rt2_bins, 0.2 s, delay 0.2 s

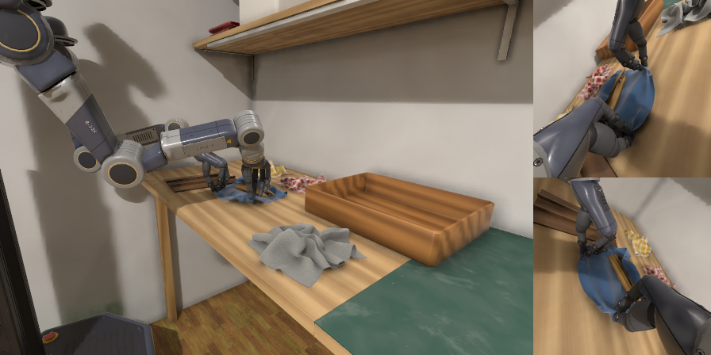R 559 -146 796, 1 2 -100, 56 83 2, 0, tips 15 37 126, 20 49 125, 8 50 127, -13 47 122, -28 49 109. L 503 12 776, 5 -3 -100, -88 46 -6, 2, tips 15 -35 125, 21 -51 126, 4 -53 126, -13 -56 121, -28 -58 109. Base. Camera 226 -893 1070, 44 86 -27, 89 -46 1

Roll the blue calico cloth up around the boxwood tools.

0 128 128 128 128 128 128 254 128 128 128 128 128 128 128 128 128 128 128 128 128 128 128 128 128 128 128 128 128 255 129 125 128 128 128 128 128 129 127 128 130 128 128 131 128 128 128 128
